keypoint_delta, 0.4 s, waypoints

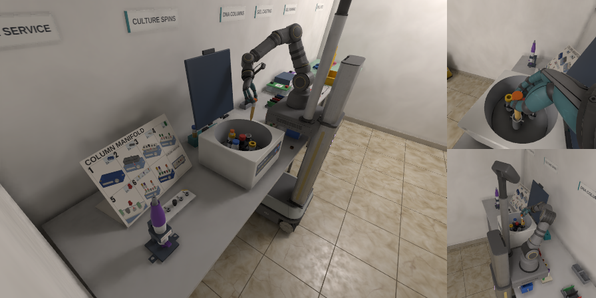R 176 435 989, 51 76 -40, -64 1 -77, 15, tips 12 24 104, 18 52 105, 3 51 105. Base. Camera 1517, 3 60 80, 100 -5 0

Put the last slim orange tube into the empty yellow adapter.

R492532368504501520530501537t501512497i499490497m500498499 B500500500
